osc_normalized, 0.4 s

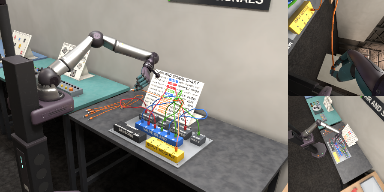R 407 -300 1127, -75 34 -56, -41 -91 0, 1, tips 20 36 124, 17 58 125, 6 45 62, -10 43 56, -22 42 51. Base. Camera -669 -1309 1726, 69 60 -40, 66 -75 2

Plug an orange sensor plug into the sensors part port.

[-0.003, -0.014, -0.003, 0.000, 0.000, 0.000, 0.99, -0.026, -0.059, 0.027, -0.017, 0.055, 0.026, 0.000, 0.000, 0.000, 0.000, 0.000, 0.000, 0.000, 0.000, 0.000, 0.001, 0.008, 0.000]
